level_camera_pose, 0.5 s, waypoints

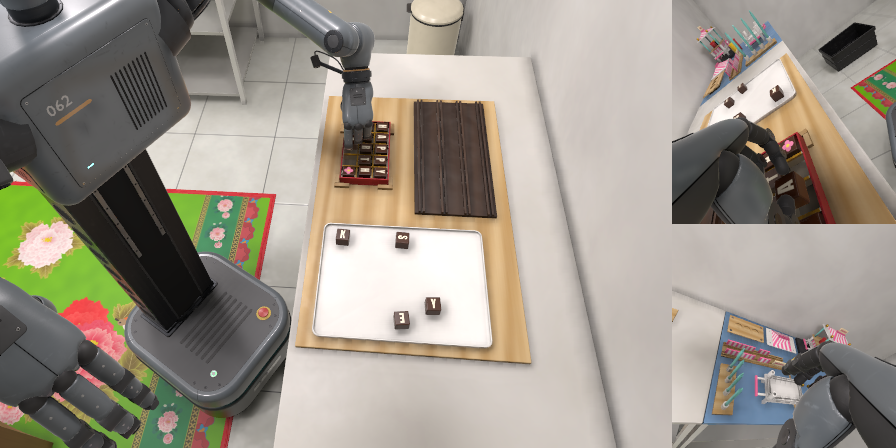R -239 434 130, 0 100 -1, 82 -1 -57, 96, tips 17 -13 122, 29 106 123, 6 107 125, -18 107 121. L 12 827 791, 1 100 1, -8 -1 100, 11, tips 17 -26 108, 25 -64 110, 6 -44 67, -13 -41 59. Camera 890, -3 83 56, 100 3 0
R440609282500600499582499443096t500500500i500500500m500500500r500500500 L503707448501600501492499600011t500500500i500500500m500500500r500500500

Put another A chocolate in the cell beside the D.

L503711448500600498492502600000t500498499i500505498
